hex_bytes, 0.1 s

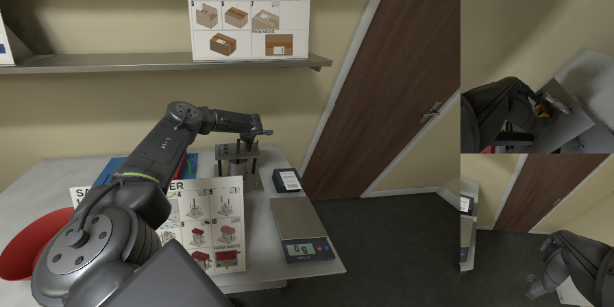R 491 264 75, -1 100 -1, 65 1 76, 29, tips 13 10 91, 13 68 91, 6 36 62, -8 34 55, -18 33 50. L 93 493 639, 1 100 0, 10 0 -100, 19, tips 13 -17 105, 13 -61 105, 6 -36 62, -8 -34 56, -18 -34 50. Base. Head 41 40. Camera 699, 0 65 76, 100 0 0

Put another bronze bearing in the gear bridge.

800800800800800800A2D800800800800800800800800800800800800800800800802800727800800800BD67FF80E8008007F380080080080080080080080180E802800800800800800
